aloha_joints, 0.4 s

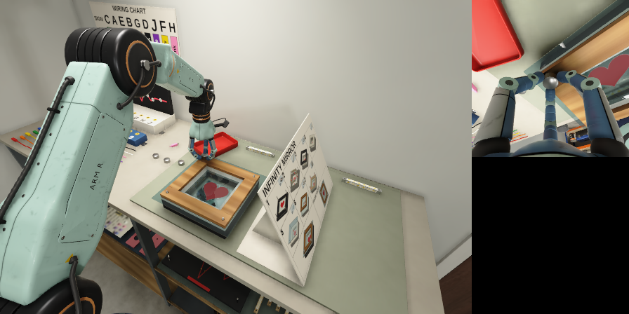R joints 19 36 79 3 58 169, 534 -189 934, -1 0 -100, -99 16 1, 24, tips 0 -20 147, 18 10 147, -16 10 147. Torso joints 255. Base. Camera -147 -245 1445, 79 -7 -61, -7 -100 3
[0.331, 0.621, 1.377, 0.050, 1.008, 2.952, 0.17, 0.000, -0.020, 0.147, 0.018, 0.010, 0.147, -0.016, 0.010, 0.147, 0.255, 0.000, 0.000, 0.000]

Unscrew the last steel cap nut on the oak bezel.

[0.330, 0.620, 1.381, 0.048, 1.004, 2.422, 0.05, 0.000, -0.011, 0.143, 0.007, 0.004, 0.142, -0.006, 0.003, 0.141, 0.255, 0.000, 0.000, 0.000]
